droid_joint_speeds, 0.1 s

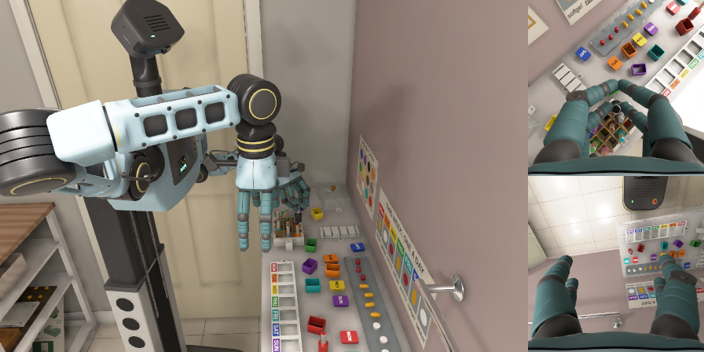R joints -2 122 23 118 -53 91 126, 364 -305 456, 0 0 -100, 0 100 0, 112, tips 19 -66 131, 19 66 131, -19 66 131, -19 -66 131. L joints -17 18 3 134 35 -84 66, 407 199 173, 46 -35 -82, -61 -80 0, 0, tips 18 9 130, 19 -4 131, -19 -12 131, -19 13 131. Torso joints 864. Base. Camera 468 -841 831, -15 87 -46, 99 14 -5

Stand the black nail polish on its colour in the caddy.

[0.00, 0.00, 0.00, 0.00, 0.00, 0.00, 0.00, 0.00, 0.000, 0.000, 0.000, 0.000, 0.000, 0.000, 0.000, 0.000, 0.000, 0.000, 0.000, 0.000, -0.34, -0.06, 0.22, -0.40, 0.18, 0.58, -0.51, 1.00, 0.000, 0.000, 0.000, 0.000, -0.015, -0.001, 0.000, 0.000, 0.000, 0.000, 0.000, 0.000, 0.000, 0.000, 0.000, 0.00]
